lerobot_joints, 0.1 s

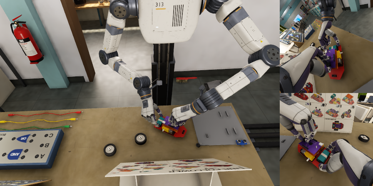R joints -15 24 -36 115 -14 -45 78, 381 -60 25, 16 51 -84, 96 -27 2, 34, tips 20 15 124, 16 83 125, 6 44 73, -10 40 65, -22 40 58. L joints 47 36 -78 96 83 -48 -53, 434 27 67, 6 -8 -100, 14 99 -7, 13, tips 15 -30 125, 24 -57 126, 6 -58 125, -10 -40 66, -21 -39 59. Torso joints 839. Base. Camera 932 -107 771, -72 -5 -70, -1 100 -7
{"right_j1.pos": -15.0, "right_j2.pos": 23.9, "right_j3.pos": -36.0, "right_j4.pos": 115.3, "right_j5.pos": -14.0, "right_j6.pos": -44.8, "right_j7.pos": 77.7, "right_grip.pos": 35, "right_thumb_x.pos": 20.1, "right_thumb_y.pos": 14.7, "right_thumb_z.pos": 123.8, "right_index_x.pos": 16.4, "right_index_y.pos": 82.8, "right_index_z.pos": 125.1, "right_middle_x.pos": 6.1, "right_middle_y.pos": 43.7, "right_middle_z.pos": 73.2, "right_ring_x.pos": -9.6, "right_ring_y.pos": 40.0, "right_ring_z.pos": 65.2, "right_little_x.pos": -21.6, "right_little_y.pos": 39.7, "right_little_z.pos": 58.5, "left_j1.pos": 47.0, "left_j2.pos": 35.6, "left_j3.pos": -77.6, "left_j4.pos": 96.3, "left_j5.pos": 83.4, "left_j6.pos": -48.2, "left_j7.pos": -52.6, "left_grip.pos": 14, "left_thumb_x.pos": 15.0, "left_thumb_y.pos": -29.6, "left_thumb_z.pos": 124.8, "left_index_x.pos": 24.1, "left_index_y.pos": -57.4, "left_index_z.pos": 125.9, "left_middle_x.pos": 6.1, "left_middle_y.pos": -57.9, "left_middle_z.pos": 125.2, "left_ring_x.pos": -9.8, "left_ring_y.pos": -40.2, "left_ring_z.pos": 65.8, "left_little_x.pos": -21.4, "left_little_y.pos": -39.2, "left_little_z.pos": 59.4, "t1.pos": 838.7, "forward.pos": 0.0, "left.pos": 0.0, "turn_left.pos": 0.0}

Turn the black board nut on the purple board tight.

{"right_j1.pos": -14.9, "right_j2.pos": 23.7, "right_j3.pos": -36.3, "right_j4.pos": 114.2, "right_j5.pos": -13.9, "right_j6.pos": -45.0, "right_j7.pos": 77.5, "right_grip.pos": 33, "right_thumb_x.pos": 15.1, "right_thumb_y.pos": 15.4, "right_thumb_z.pos": 123.9, "right_index_x.pos": 15.4, "right_index_y.pos": 79.0, "right_index_z.pos": 125.0, "right_middle_x.pos": 6.1, "right_middle_y.pos": 43.7, "right_middle_z.pos": 72.5, "right_ring_x.pos": -9.6, "right_ring_y.pos": 40.0, "right_ring_z.pos": 65.3, "right_little_x.pos": -21.5, "right_little_y.pos": 39.7, "right_little_z.pos": 58.5, "left_j1.pos": 47.0, "left_j2.pos": 35.5, "left_j3.pos": -77.6, "left_j4.pos": 96.0, "left_j5.pos": 83.6, "left_j6.pos": -48.3, "left_j7.pos": -52.9, "left_grip.pos": 0, "left_thumb_x.pos": 17.0, "left_thumb_y.pos": -55.6, "left_thumb_z.pos": 115.8, "left_index_x.pos": 22.1, "left_index_y.pos": -46.4, "left_index_z.pos": 120.9, "left_middle_x.pos": 5.0, "left_middle_y.pos": -44.9, "left_middle_z.pos": 120.2, "left_ring_x.pos": -9.8, "left_ring_y.pos": -40.2, "left_ring_z.pos": 62.8, "left_little_x.pos": -21.4, "left_little_y.pos": -39.2, "left_little_z.pos": 56.4, "t1.pos": 838.0, "forward.pos": 0.0, "left.pos": 0.1, "turn_left.pos": 0.0}
